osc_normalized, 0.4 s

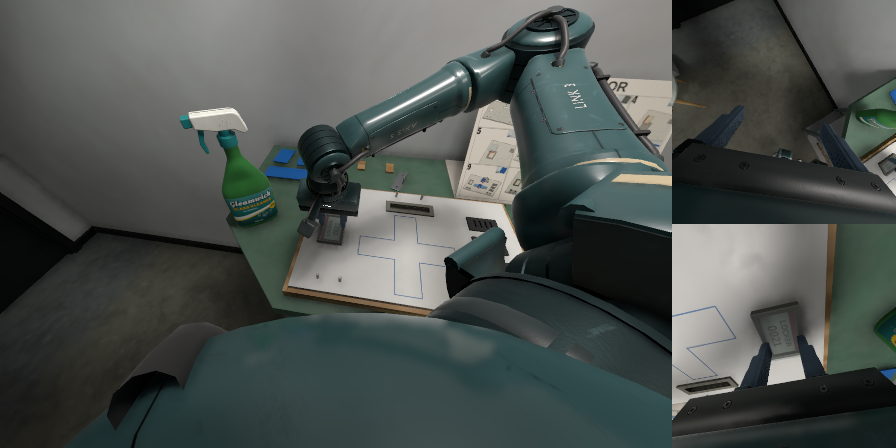R 383 -206 43, 21 -18 -96, 64 77 0, 37. L 394 302 310, 46 7 -88, 14 -99 -1, 105. Base. Head -31 49. Camera 93 -39 418, 56 -34 -76, -52 -86 0

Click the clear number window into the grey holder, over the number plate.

[0.013, -0.059, 0.226, 0.011, 0.018, -0.026, 0.66, 0.000, 0.000, 0.000, 0.000, 0.000, 0.000, -0.91, 0.000, 0.000, 0.000, 0.000, 0.000]
